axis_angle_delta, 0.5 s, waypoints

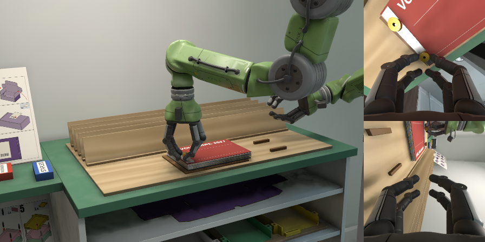R 445 -37 931, 26 94 -21, 1 22 98, 19, tips 18 -17 147, 18 17 147, -18 17 147, -18 -18 147. L 344 331 877, 0 0 -100, -67 -74 0, 19, tips 18 17 147, 18 -18 146, -18 -12 146, -18 9 147. Base. Camera -649 799 1257, 88 -41 -25, -43 -90 -3

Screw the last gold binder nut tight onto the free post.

right position: 0.0 0.0 0.0; gripper: 1.9; thumb: 0.0 0.0 -0.1; index: 0.0 0.0 0.0; middle: 0.0 0.0 0.0; ring: 0.0 0.0 0.0
left position: -0.1 -0.2 -0.1; rotation: 0.00 0.02 1.00 7.8; gripper: 1.7; thumb: 0.0 -0.3 0.0; index: 0.0 0.2 -0.1; middle: 0.0 0.8 -0.1; ring: 0.0 -0.8 -0.1
base: 0.0 0.0 0.0
